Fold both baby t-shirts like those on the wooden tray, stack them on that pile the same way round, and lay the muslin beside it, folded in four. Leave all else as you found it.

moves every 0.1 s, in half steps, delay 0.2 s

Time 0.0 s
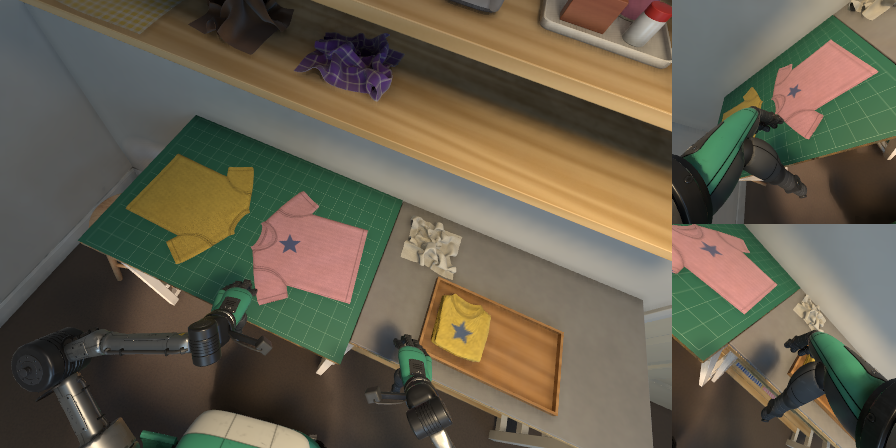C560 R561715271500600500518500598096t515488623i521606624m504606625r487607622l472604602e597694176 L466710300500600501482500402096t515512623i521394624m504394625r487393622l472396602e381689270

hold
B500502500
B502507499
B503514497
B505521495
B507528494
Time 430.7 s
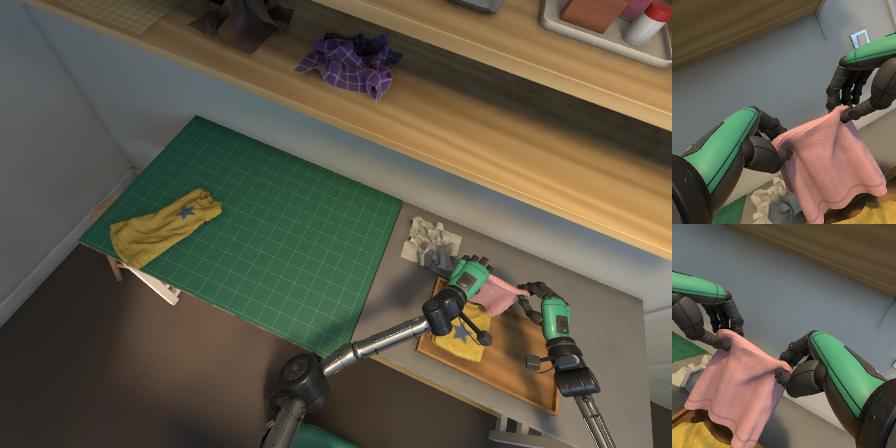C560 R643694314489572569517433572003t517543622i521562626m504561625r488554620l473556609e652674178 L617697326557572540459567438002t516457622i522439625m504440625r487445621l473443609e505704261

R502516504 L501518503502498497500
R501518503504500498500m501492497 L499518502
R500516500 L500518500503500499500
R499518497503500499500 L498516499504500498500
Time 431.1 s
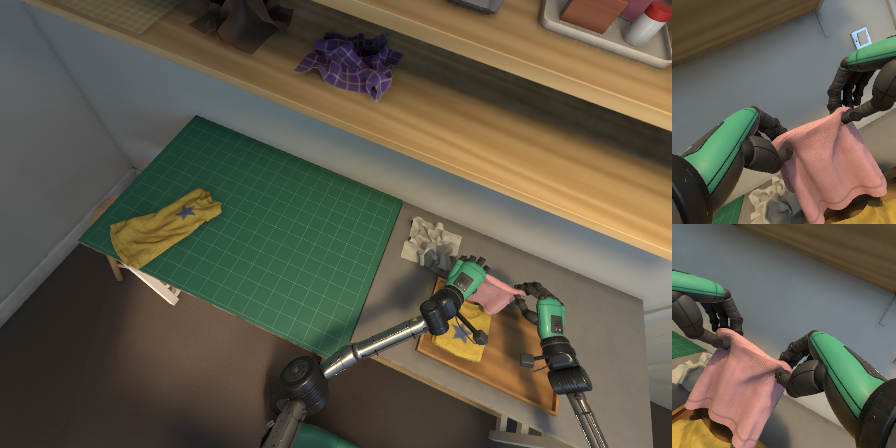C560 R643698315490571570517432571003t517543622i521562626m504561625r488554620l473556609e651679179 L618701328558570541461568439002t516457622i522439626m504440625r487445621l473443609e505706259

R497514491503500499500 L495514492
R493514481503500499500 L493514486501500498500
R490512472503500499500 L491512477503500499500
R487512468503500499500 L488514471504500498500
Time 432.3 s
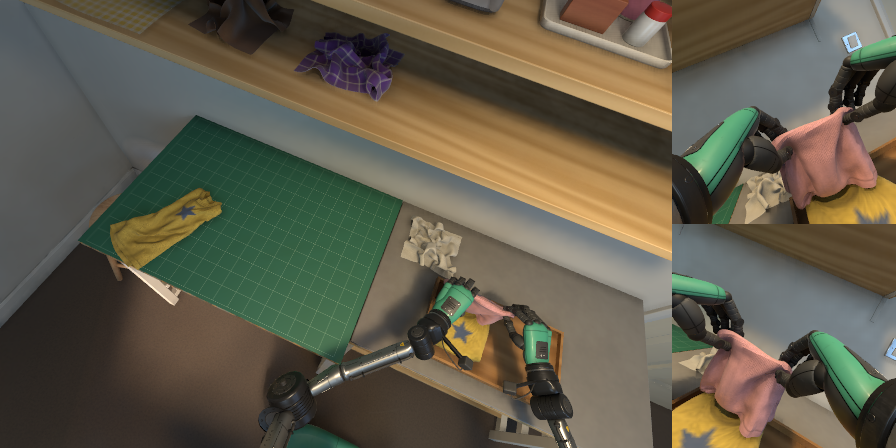C560 R638708303491566574516427567003t517543622i521562626m504561626r488554620l473556609e650695166 L613711316560566545463573442002t516457622i522439626m504440625r487445621l473443609e498720252

R487522475503500499500 L490520475
R489522474503500499500 L489520476504500498500
R489524474503500499500 L489522476
R489522476504498498500 L489524476
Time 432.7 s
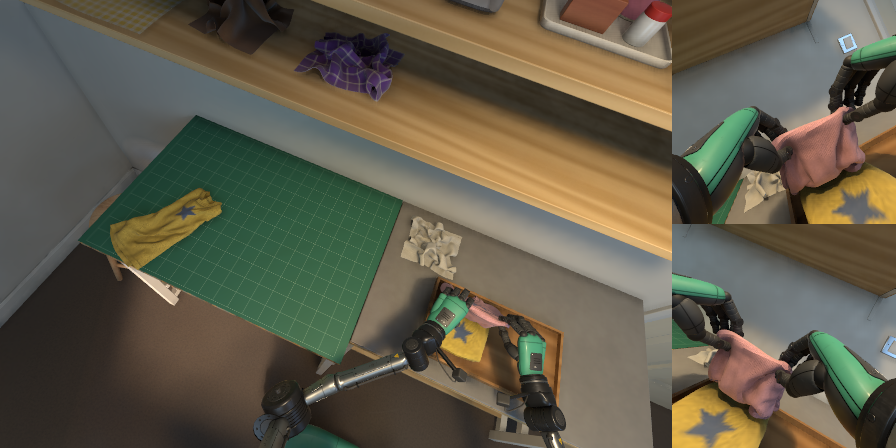C560 R636712297491565575516426566003t517543622i521562626m504561626r488554620l473556609e648700161 L610715310560565546464574443002t516457622i522439626m504440625r487445621l473443609e495724248

R489524476 L491522477502500497500
R488524478504500501500 L491522477
R490526479504500501500 L493522478504500498500
R491526480503500499500 L491522480504500498500
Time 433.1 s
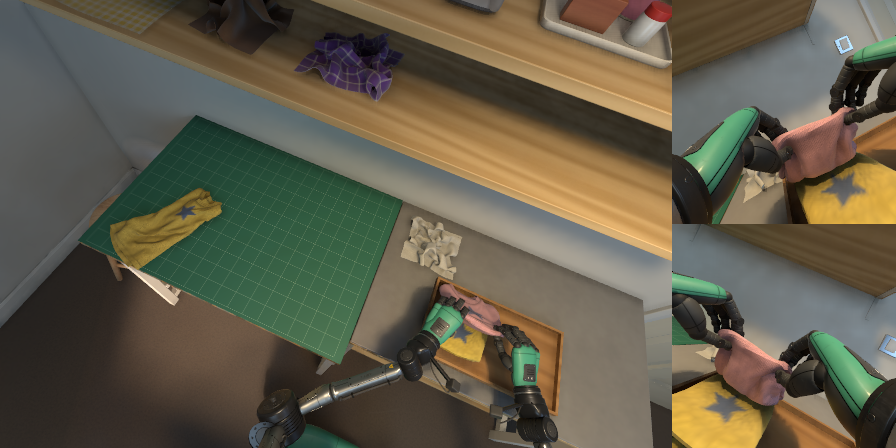C560 R633718292491564577514425564003t517543622i522562626m504561626r488554620l473556609e645705155 L608720306561564547465575445002t516457622i522439626m504440625r487445621l473443609e492729243

R491524480504500498500 L493524481504500498500
R492524483 L492522483e489512481
R493524486503500499500 L493522486504500498500e489512483
R493522486504500501500 L493522486e491512480
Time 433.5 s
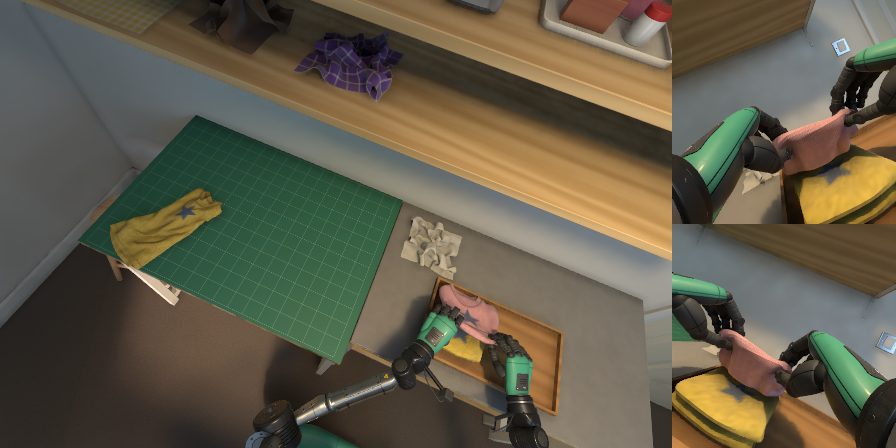C560 R632723287492561578514423562003t517543622i521562626m504561626r488554620l473556609e641712150 L607725301562561549466577447002t516457622i522439626m504440625r487445621l473443609e491733237

R494524487504500501500 L494524487501500498500e495514475
R496520488503500499500 L496518488502500497500
R495520490503500499500 L496520488
R495520490 L495518490503500499500
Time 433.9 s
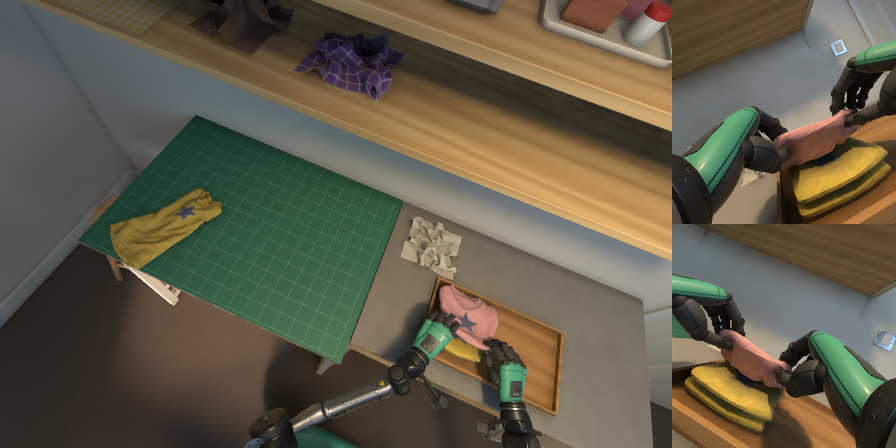C560 R630728284492559580514421560003t517544622i521562626m504561626r488554620l473556609e635719147 L605730298563560550467579448002t516457622i522439626m504440625r487445621l473443609e489736233

R497520491503500499500 L495518492503500499500
R498518492 L495516492504500498500
R497516493503500499500 L497514493e498506484
R497514493 L497514493e494502494
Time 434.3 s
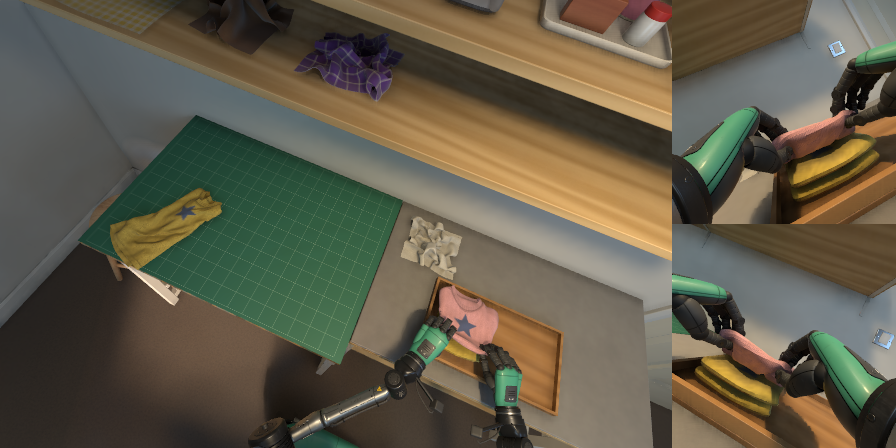C560 R629732282492558581514420559003t517544622i521562626m504561626r488554620l473556609e630723145 L604734296563558551467580450002t516457622i522439626m504440625r487445621l473443609e488738228

R498508496 L498508496e496500499
hold
hold
hold
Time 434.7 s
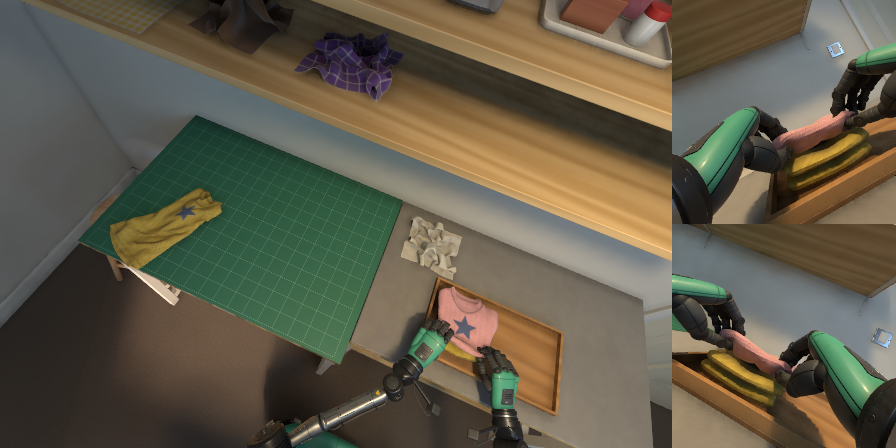C560 R629735281492557582514419558003t517544622i521562626m504561626r488554620l473556609e627726144 L604736295564557552468581451002t516457622i522439626m504440625r487445621l473443609e488739225

R502498501t500514494i499485495m500493497r500501500l499501500 L501498503t501485493i498513495m500506497
R501494503t499504498i499491497m500496498r500504501l499504500 L502494504t500495498i499508498m500503499r500497501l500497500
R499492504t498489502i499502499m500503499r500511501l499510500 L502492504t499511502i499497500m500496500r500490500l499490500
R501492506t498489503i500500499m500501500r500507501l500507500 L502492504i500499500m500498500r501493500l500493500
R501492506t498483502i500507500m500507500r500510501l500509500 L502492504t499516502i500493500m500493500r501490500l500491500
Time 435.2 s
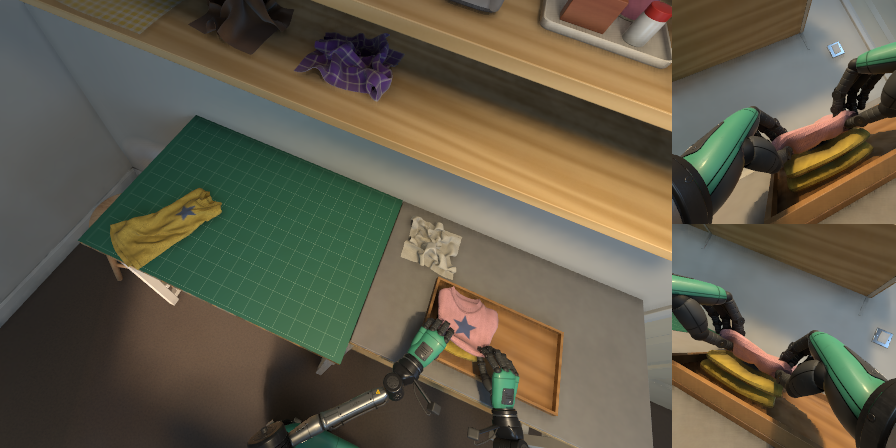C560 R629735281492557582514419558004t517542622i521562626m504561625r488556621l472559609e627725144 L604736295564557552468581451004t516458622i521439626m504440625r487444622l473442609e488739226

R501492506t499490501i500503500m500502500r500503500l500503500 L502492504t499508501i500498500m500498500r500498500l500498500
R501492506t500490500i500507500m500506500r500507500l500507500 L502492504t500508500i500494500m500494500r500494500l500494500
R501492503t500494500i500501500m500501500r500502500l500502500 L502492504t500501500i500498500m500499500r500498500l500498500
R497494491t500490500i500506500m500507500r500507500l500507500 L497494493t500506500i500493500m500493500r500493500l500493500
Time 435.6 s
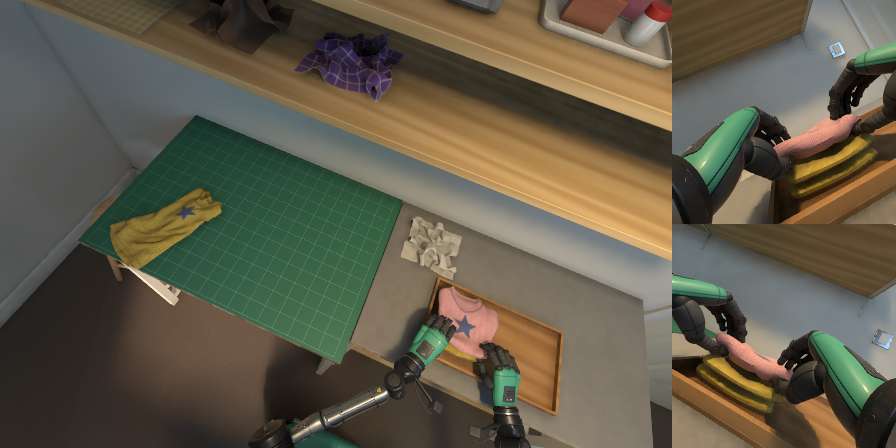C560 R629733283492557582514419558023t515528624i521566625m504566625r488566621l472568609e629725145 L605734296564557552468581451023t515473624i521435626m504435625r488435622l472433609e489738227

R493498478t500487500i500508500m500508500r500508500l500508500 L489496481t500508500i500491500m500491500r500491500l500491500
R491498470t500489500 L484498470t500508500
R490500465498500499500t500490500 L482498469498502499500
R491498466t500496500 L482500472497502501500
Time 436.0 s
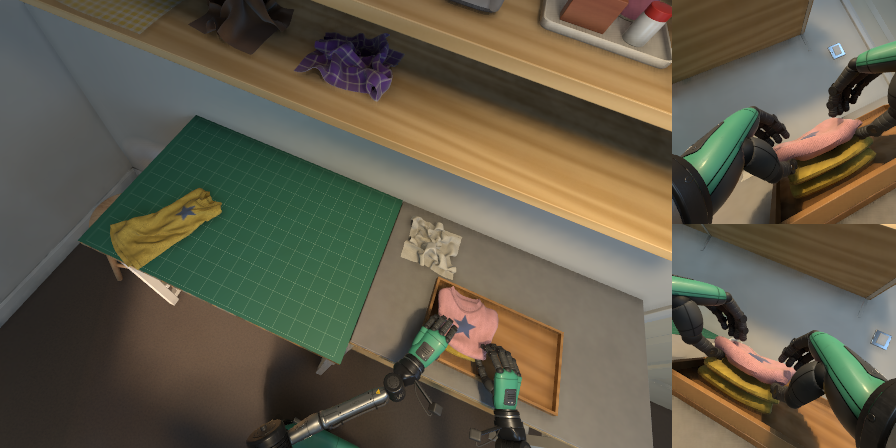C560 R628732280492557582514419557038t515521624i521574625m504574625r487574621l472577609e629724143 L603733294564557552468581451038t515479624i521426626m504426625r488426622l472424609e487738227

R494496470497500501500t500502500r500501500 L481500474496500502500t500503500
R496496476494500501500t500504500 L483496479495500504500
R500492481492500502500 L484492485492500505500t500501500
R503486485487502501500 L484486487491498506500
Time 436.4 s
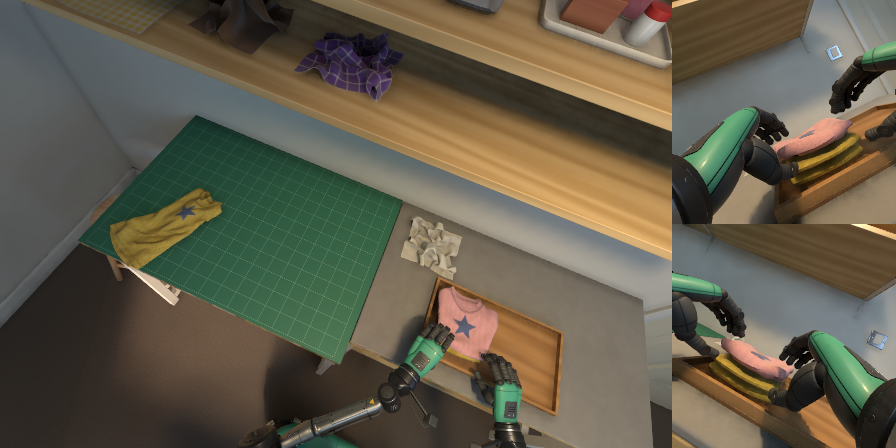C560 R627732273493559581514420559047t515514624i521576625m504576625r487577621l472579609e628722136 L599733288564559550467579449044t515483624i521424626m504424625r488423622l472422609e483740224

R504480486483504501500e558430495 L483482489488496511500
R505474489480504501500e570406502 L484474492483496515500t500499500
R507470490475506503500e572386514 L484470495481494519500
R508466491470506502500 L485464497480494520500
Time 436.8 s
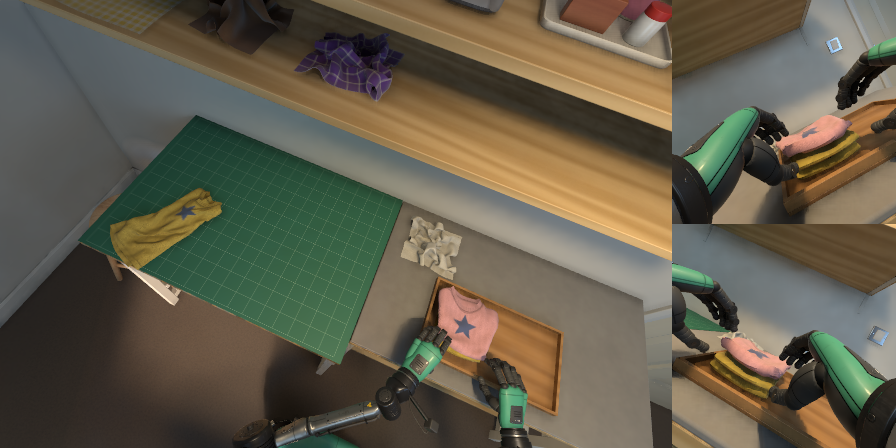C560 R628729270493566574516427566045t515516624i521576625m504576625r487577621l472579609e636712134 L596730285559566547464573442045t515483624i521424626m504424625r488423622l472421609e479739228

R511466490468508501500 L485464497479494522500
R514466493471508500500 L484466502479494522500e529478540
R516468494471508500500 L486468503478494519500e528470549
R514472497473506501500 L488470507481494519500e525464554
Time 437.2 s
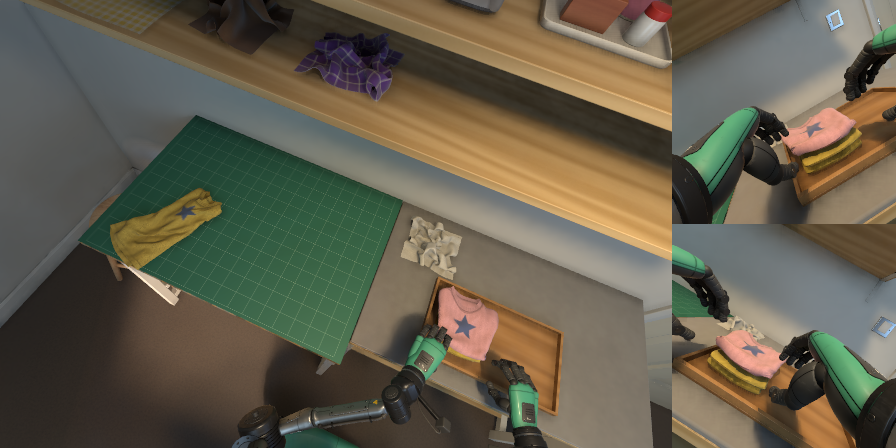C560 R630723267496580560521442579045t515517624i521576625m504576625r487577621l472579609e649689137 L592724285546580538457558430044t515483624i521424626m504424625r488423622l472421609e482735235

R514474500475506503500 L491472511481494519500e523458556
R515476503475506503500 L491474513482494517500e522454555
R515476507476506501500 L491474513482496517500e519452551
R515478510477506502500 L492478516485496516500e518452545
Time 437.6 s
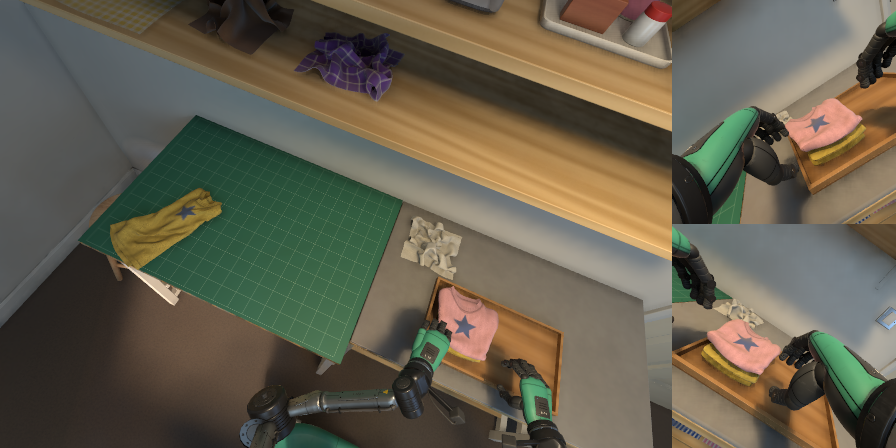C560 R633717266497590543525459587045t515517624i521576625m504576625r487577621l472579609e651682141 L589718286534590527454541421044t515483624i521424626m504424625r488423622l472421609e487728246

R517478511480504501500 L494478517486494515500e522458536
R517480511480504501500 L496480517486494515500e525464528
R517480511481506500500 L496480517485496512500e522466524
R516482513483506501500 L498482518488496511500e516464523
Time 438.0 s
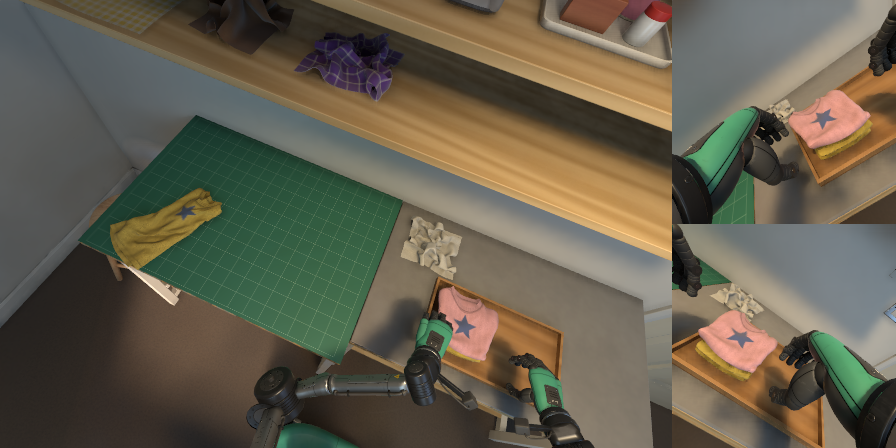C560 R636713268497596528529474592045t515517624i521576625m504576625r487577621l472579609e652687148 L587714289522596518454526415044t515483624i521424626m504424625r488423622l472421609e491718255

R514484511486504500500 L498484518489496510500e515466521
R512486510487502501500 L497486515489498510500e511468519
R511490509490502501500 L498490513490498508500e508472517
R506492506493502500500 L500492507
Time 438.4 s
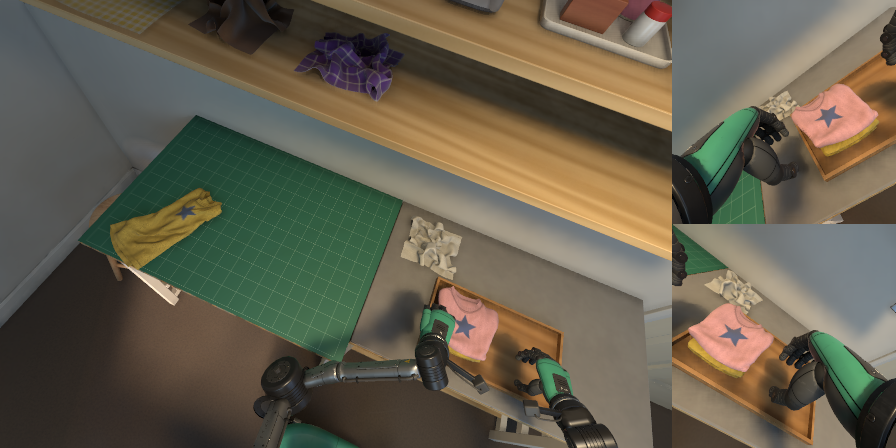C560 R639710270498599516532485594045t515517624i521576625m504576625r487577621l472579609e652690158 L587711292514599509454515412044t515483624i521424626m504424625r488423622l472421609e495711260

hold
L498498499
hold
R502500501t500499500i500502500m500502500r500502500l500502500 L499500502t500502500i500498500m500498500r500498500l500498500
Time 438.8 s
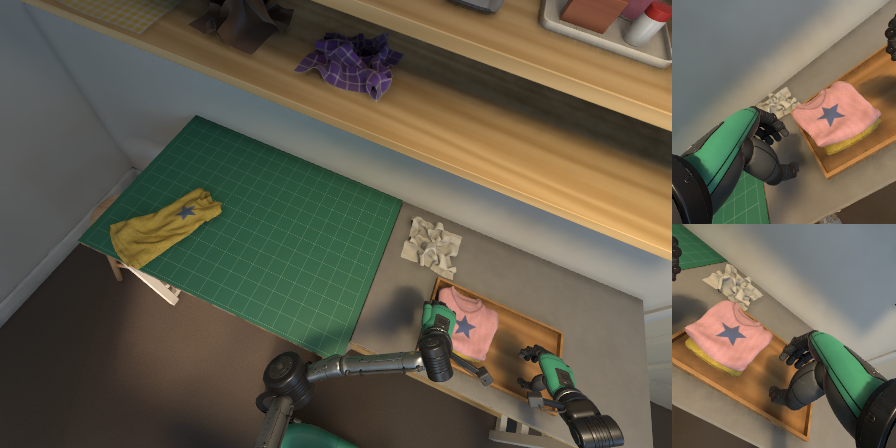C560 R641709270497599512532490594045t515517624i521576625m504576625r487577621l472579609e651691162 L586710294511599506455510411044t515483624i521424626m504424625r488423622l472421609e496707262

R506500506501494498500 L499500509502506501500
R511500509501488498500t500497500i500503500m500503500r500503500l500503500 L499500516502510501500t500503500i500498500m500498500r500497500l500497500e485488512
R513498513501486498500 L499500521503514499500i500498500m500498500e482486512
R515500514504484498500t500497500i500503500m500503500r500502500l500503500 L497500522504516501500t500503500i500498500m500498500r500498500l500498500
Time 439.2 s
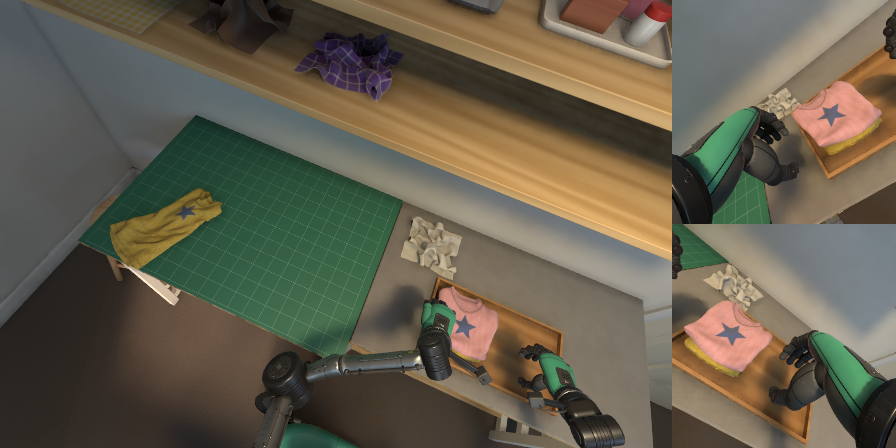C560 R641709271498599512530489595047t515516624i521578625m504578625r487579621l472580609e651691163 L586710295511599506452511413047t515484624i521422626m504422625r488422622l472420609e496707262

R515502517502482497500r500502500 L499500523504518501500i500498500m500498500r500498500l500498500
R518504516502480497500t500498500i500502500m500502500r500502500l500502500 L498502525504518501500t500502500i500498500m500498500r500498500l500498500
R517504518502478497500i500502500m500502500r500502500l500502500 L499504528503520499500t500502500i500498500m500498500r500498500l500498500
R519506519504478498500t500498500i500502500m500502500r500502500l500502500 L499504528503522499500t500502500i500498500m500498500r500498500l500498500
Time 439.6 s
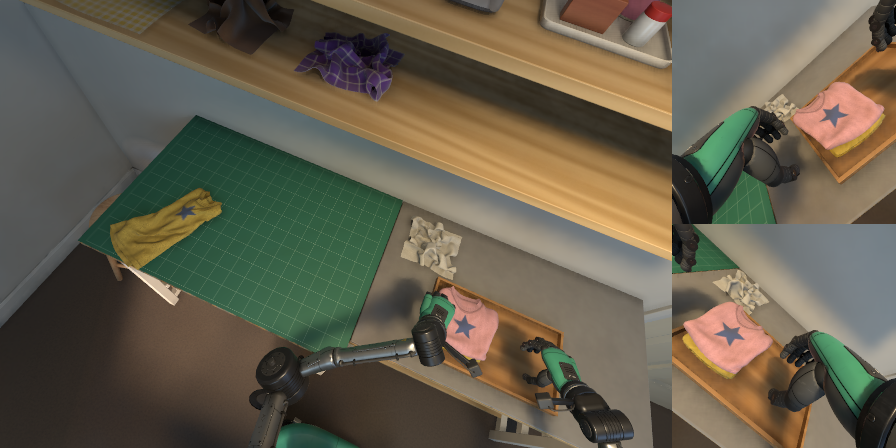C560 R645709275498599513518487598053t515513624i521581625m504581625r487581621l472584609e651692164 L586710300511599508442513419052t515487624i521420626m504420625r488419621l472417609e493705264

R517506521504478498500t500498500i500502500m500502500r500502500l500502500 L498504529504522501500t500503500i500497500m500498500r500497500l500498500
R517506521504478498500t500498500i500502500m500502500r500502500 L499506531506524499500m500498500l500498500
R516510520504476498500t500497500i500502500m500502500r500502500l500502500 L500508529504524498500t500503500i500497500m500497500r500497500l500498500
R516512520504476498500m500502500r500502500 L500510529504526498500l500498500
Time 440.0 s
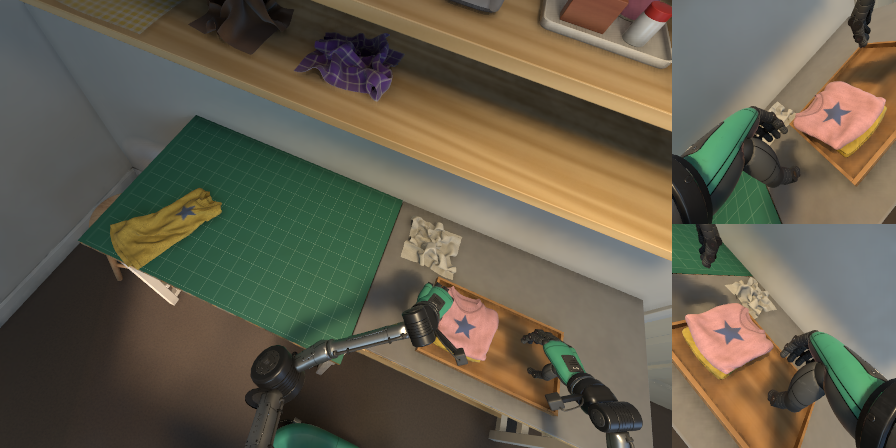C560 R648710279497599515501485599057t515511624i521583625m504583625r487583621l472586609e650693167 L586711306512599508430514430057t515489624i521417626m504417625r488416621l472414609e490704265

R516512520503476499500t500497500i500502500m500502500r500503500 L500510529506526499500t500502500i500498500m500497500r500498500
R514514519503476499500r500502500l500501500 L500512529504526498500t500502500i500498500r500498500l500498500
R514516519504476498500t500497500i500503500m500503500r500503500l500502500 L503512525504526498500t500503500i500498500m500498500r500498500l501499500
R512516518506476499500t500499500m500502500r500501500 L503514525505526496500i500498500m500498500r500498500l500498500
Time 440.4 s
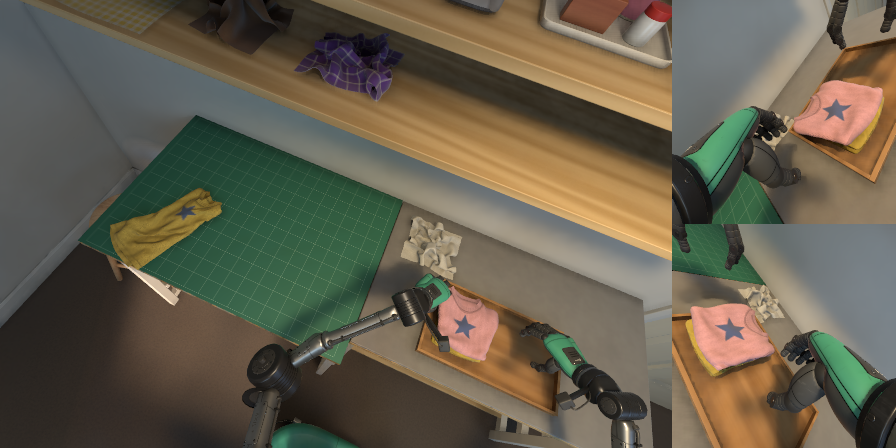C560 R652713283496599517483483597062t515508624i521585625m504585625r487586621l472588609e649694172 L586714312514599509418517445063t515492624i521415626m504414625r487414621l472412609e488704266

R511516517504478501500t500497500i500503500m500503500r500503500l500502499 L504514524503526495500t500503500i500497500m500498500r500498500l500498499
R509518515504478501500t500498500r500501500 L505516522502526497500m500498500r500498500
R509518515503478499500t500497500i500503500m500503500r500503500l500502499 L506516520502526497500t500502500i500497500m500497500r500497500l500497499
R507520514502480501500 L504518519502526497500r500498500
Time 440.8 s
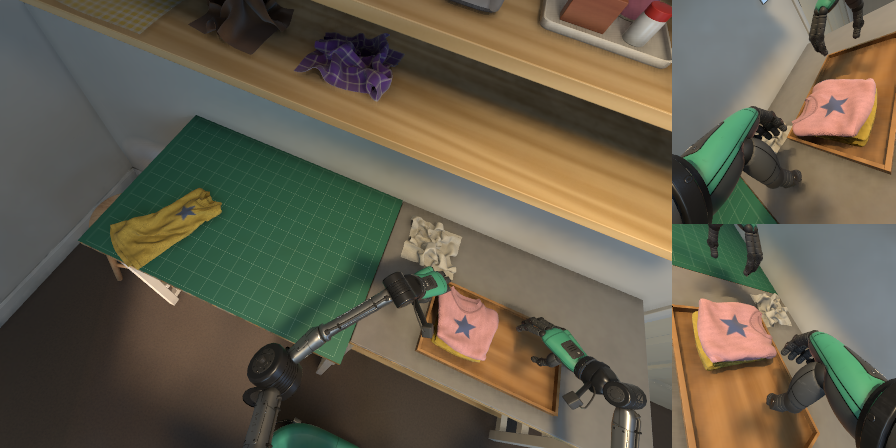C560 R654716287493598519467480592067t515506624i521588625m504588625r487589621l472589609e647696178 L587717317518598508409519463068t514495624i521412626m504412625r487411622l473411609e488703266

R506524513502482501500 L505522518501524496500i500499500
R504530512503484502500 L506528516501522496500
R502534511503484502500 L506534513501520498500
R501536510502486501500 L505536510501520498500
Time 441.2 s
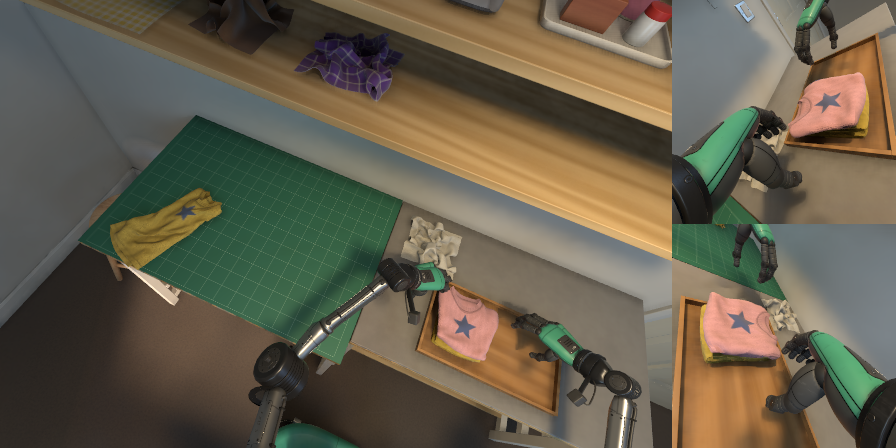C560 R656721290490598519454478586072t515504624i521590625m504590625r487591621l473588609e644696185 L589722321521598504404522480072t514496624i521410626m503409625r487409622l473408608e492701266

R502538508500488500500 L505538510501518498500
R500536507502488501500 L503536509501516498500
R500532507502490501500 L503532509501514498500
R499526504503492499500 L503526507501512498500
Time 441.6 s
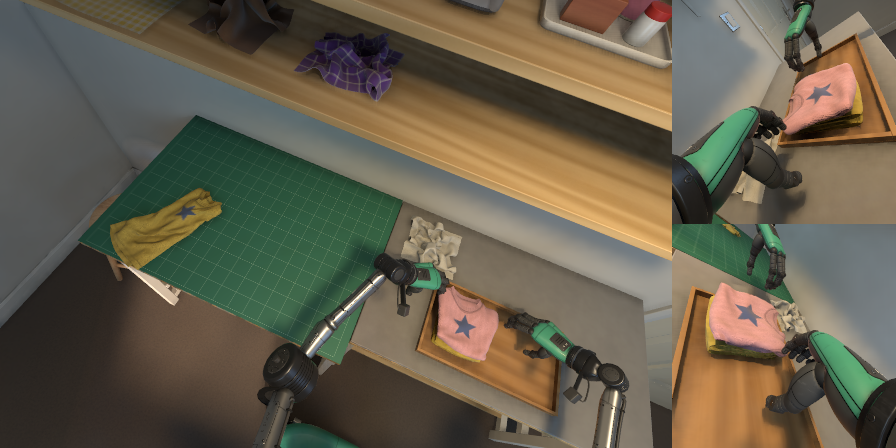C560 R656729292487597519446476581072t515504624i521590625m504590625r487591621l473588609e641697191 L590730323523597502403523494072t514496624i521410626m503409625r487409622l473408608e497700266

R498516503 L506516502501508498500
R493506503500498500500 L507506497
R492502502 L509502497
R489502502 L510502495
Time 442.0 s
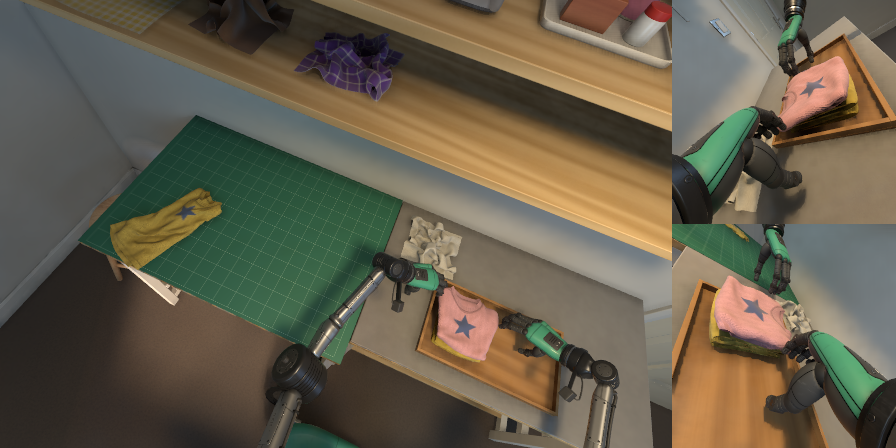C560 R655734294485597520442475577072t515504624i521590625m504590625r487591621l473588609e639697194 L591735324524597500403524502072t514496624i521410626m503409625r487409622l473408608e502698265

R488504504 L512502493
R488504504 L513504494
R487504506 L513506494
R487504506 L514504493
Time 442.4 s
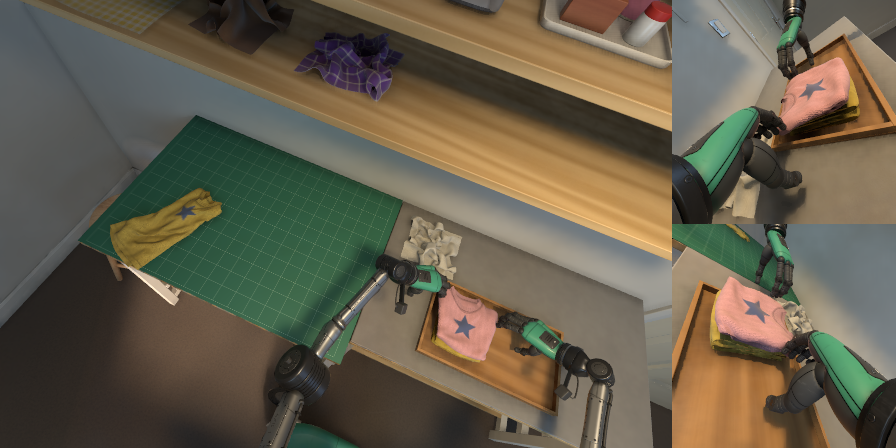C560 R653735294485597520442475577072t515504624i521590625m504590625r487591621l473588609e638698195 L593735323524597500403524502072t514496624i521410626m503409625r487409622l473408608e503698265

R487504506 L514504493
R485506505 L516506494
R485506505 L515504495
R488506504 L513504494
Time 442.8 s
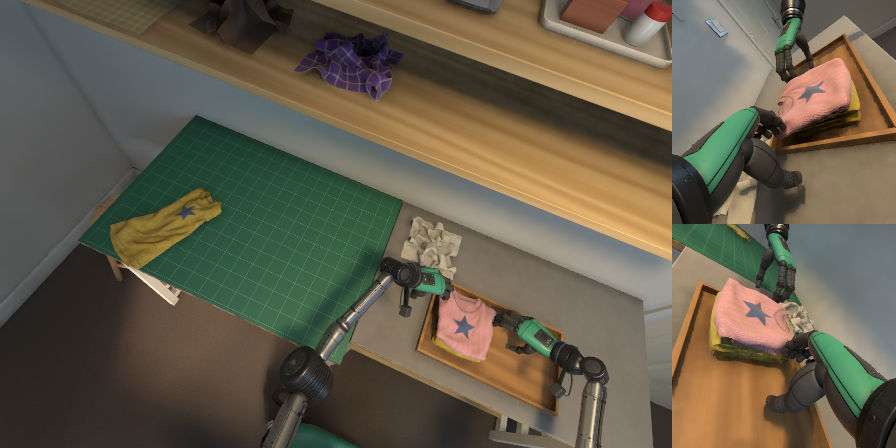C560 R651736296485597520442475577072t515504624i521590625m504590625r487591621l473588609e638699195 L596737322524597500403524502072t514496624i521410626m503409625r487409622l473408608e505697264

R490504505 L510506495
R490504505 L510506495
R491504503 L510504495
R492504502 L508502495
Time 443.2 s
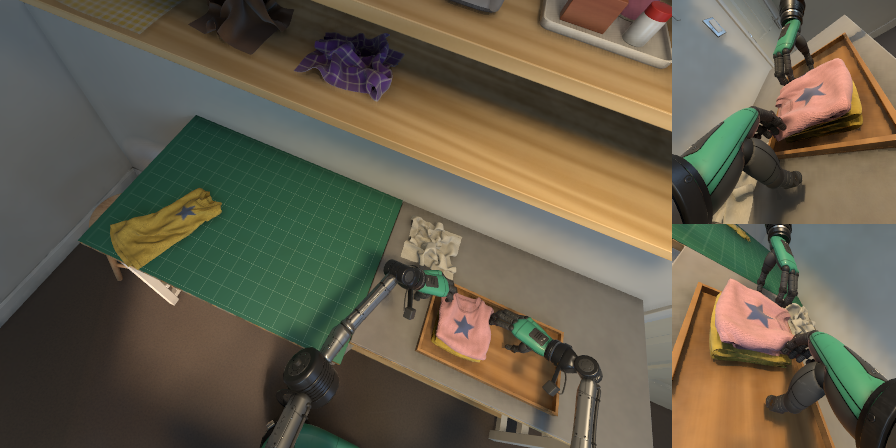C560 R648737297485597520442475577072t515504624i521590625m504590625r487591621l473588609e637700195 L599738321524597500403524502072t514496624i521410626m503409625r487409622l473408608e508697263

L504502498
hold
hold
hold
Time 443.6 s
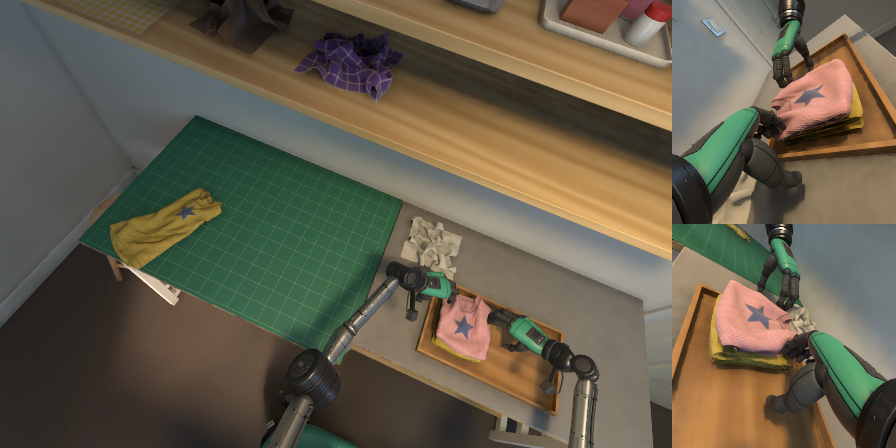C560 R647737297485597520442475577072t515504624i521590625m504590625r487591621l473588609e637701195 L601738320524597500403524502072t514496624i521410626m503409625r487409622l473408608e509696263

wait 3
Li499500499
R504500498i500500501 L494496501500498500500
R513494492498504499500 L483488504498496499500
R518486488497506498500t500501500i500499500m500499500r500499500 L478482505497494501500i500501500m501501500r500501500
R515480488497508498500 L480476501499490502500i501501501
R510474488498512499500t500502501i500502500r500498500l499502499e519492474 L483472496500486500500t501499500m500502500l500501500e460514507
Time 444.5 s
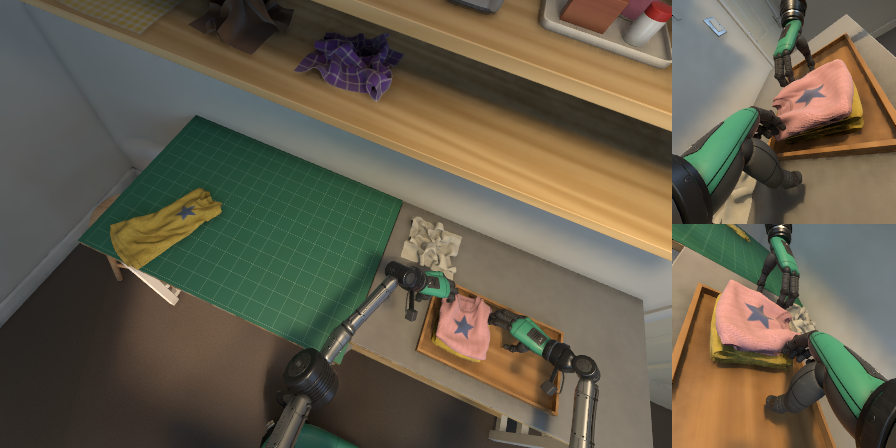C560 R648737296485597520442475578072t515503624i521591626m504590625r487591621l473588609e637701194 L599737320524597500403524500072t514496624i520410625m503409625r487409622l473408608e507698263

R509472487498516499500t500501501i500499500m500499500r500499500l499503499e522494466 L485472493499484502500e457514508
R506468487497518498500t500501500i500498500m500498500r500499500l499502499e519496467 L487470491498480503500t500497500i500502500r500501500l500503501e462512507
R503468488497522498500 L486470489498474503500t500492500i500505500m500501500l500501500e465514503
R503464488497526498500t500501500i500498500r500499500 L487468487499470504500t500499500i500499500r500502500l500501501
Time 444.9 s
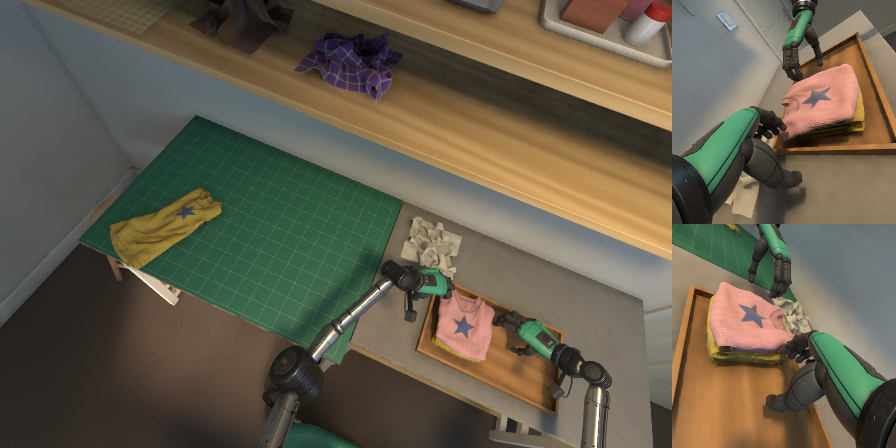C560 R651732294488597519449477583070t515505625i521591626m504590625r487589621l473588610e641699189 L595732321524597502403524491070t515496624i521411626m504411625r487410622l473409608e499701265

R502462487497528498500t500505500i500498500m500498500r500499500 L488468485498468506500i500500499m500501500
R498464484495528497500t500501500r500498500l499502499 L492468483497468505500t500502500i500500499m500502500
R495466485495530497500t500504500 L492470483497468505500i500501500r500501500l500501500
R494468487496530499500t500499500i500499500r500498500l500501500 L493472481497468505500t500499500i500501500r500501500l500501500
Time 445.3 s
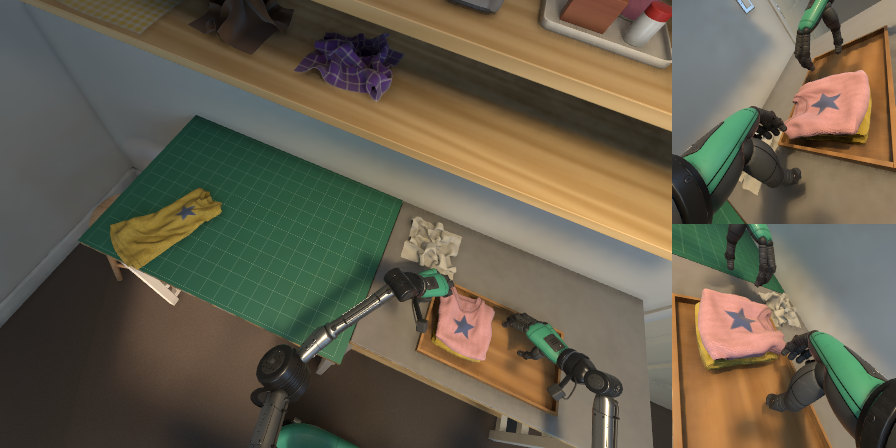C560 R652725291493598518465481592066t515506624i521587626m504588625r487589621l473587610e644698182 L592725318519598506407520470066t515493624i521412625m504412625r487412622l473410609e493703265

R494470487496528499500l500501500 L493472481496466507500m500501500r500501500
R493472486496526499500t500499500i500499500m500499500l500499500 L494472480496468507500t500497500i500502500r500502500l500501500
R491472485494526498500i500499500r500499500l500501499 L495474478497470505500t500499500m500501500
R491474485494526498500t500502500r500499500l499501499 L495478478497472505500t500498500i500503500r500502500l500501500
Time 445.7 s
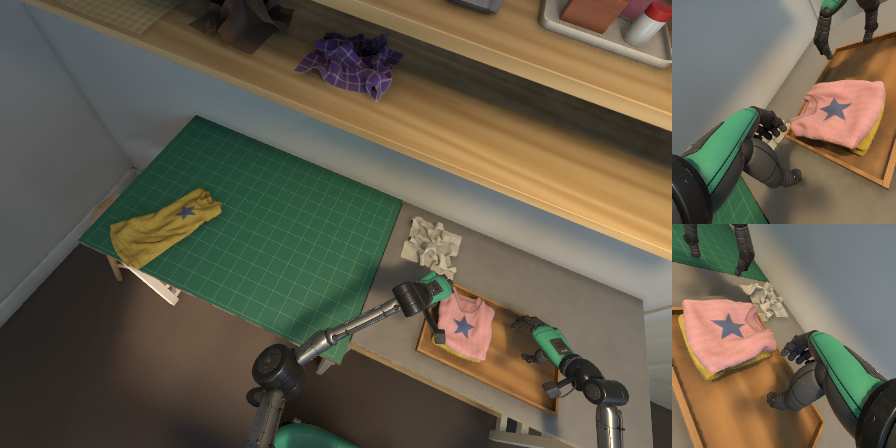C560 R651718288498599516485484598063t515508624i521586626m504586625r487587621l473586610e647696177 L591719315514599508416516448064t515493624i521414625m504413625r487413622l473411609e491703266

R489478483496524499500t500508500i500497500m500498500r500499500 L497478479497472505500i500501500m500502500l500501500
R489480483496524499500t500502500i500499500m500499500r500498500l499500500 L498480477497474505500t500498500i500502500m500501500r500501500l500501500
R489482483494522501500t500508500i500496500m500497500 L498482477497474505500t500499500i500500501m500502500
R491484485494520501500t500498500i500499500m500498500l500499500 L500486478495476504500t500498500i500502500m500501500r500501500l500501500
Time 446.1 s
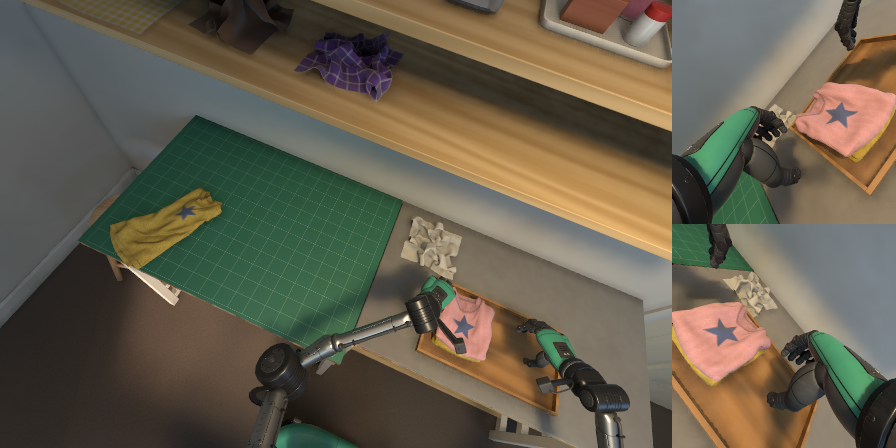C560 R649713285501599512503488599060t515510624i521585626m504585625r487586621l473587609e649694174 L589714310509599508429513431061t515491624i521416625m504415625r488415622l473413609e493702266

R490486486496518499500m500499500r500499500 L500488481495480504500t500499500i500501500m500502500
R490488489497516501500t500497500m500499500r500499500l500499500 L500488481498482503500t500498500m500501500r500502500l500502500
R490490489497514501500r500499500 L499490483498484503500t500499500m500501500
R494494491497510501500 L500494488499488502500m500501500
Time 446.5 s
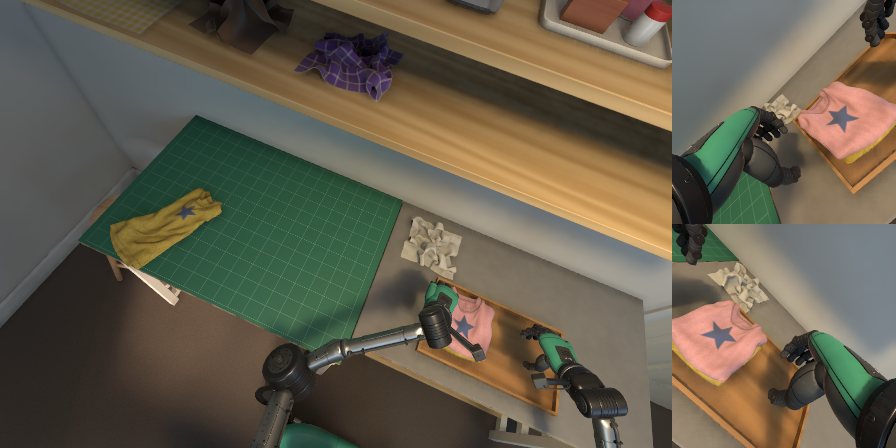C560 R647710281502600508519491598055t515512625i521583626m504583625r487584621l472586609e649693173 L589711306506600507442509419058t515489624i521418625m504416625r488416622l473414609e497700266

hold
hold
L500500500
R498498499
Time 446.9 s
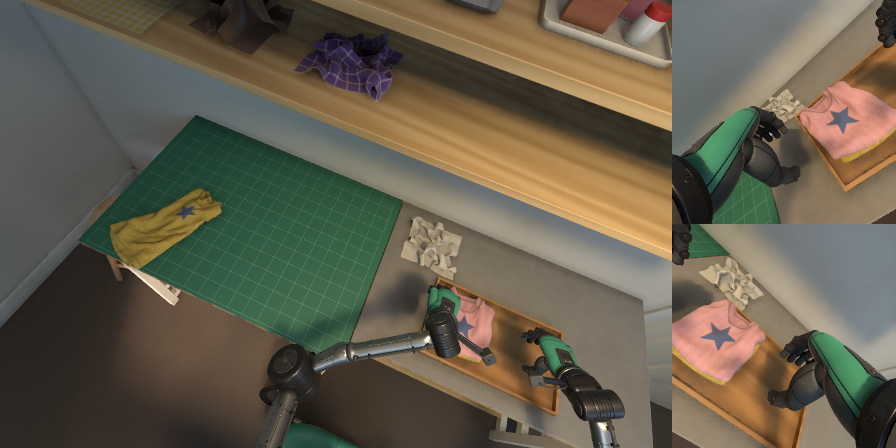C560 R646709279502600507526493596056t515511625i521583626m504582625r487583621l472585609e649692173 L589710303504600506449508414056t515488624i521418625m504417625r488417622l473416609e499700265

B500502501
B501509502
B502520505
L493500503498500499500 B503532507
B504541510
